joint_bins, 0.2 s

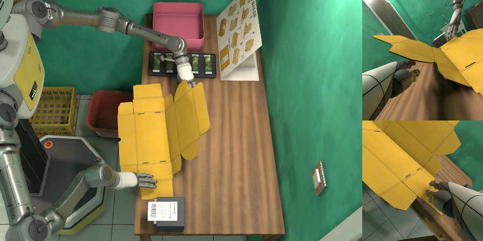R joints 37 71 -84 125 11 -48 76, 478 -264 816, -8 -2 -100, 95 32 -8, 39, tips 30 105 101, 29 154 105, 5 165 111, -19 156 106. L joints 37 40 -33 73 103 -54 -65, 701 204 835, 13 -35 -93, -32 87 -38, 39, tips 30 -105 101, 29 -155 104, 5 -165 110, -19 -156 105. Torso joints 783. Base. Camera 668 -899 2418, 1 52 -85, 100 4 4

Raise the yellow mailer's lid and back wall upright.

122 122 128 116 123 133 129 95 128 128 128 128 128 128 128 128 128 128 128 128 128 128 128 129 128 128 129 97 128 128 128 128 128 128 128 128 128 128 128 128 128 128 128 128
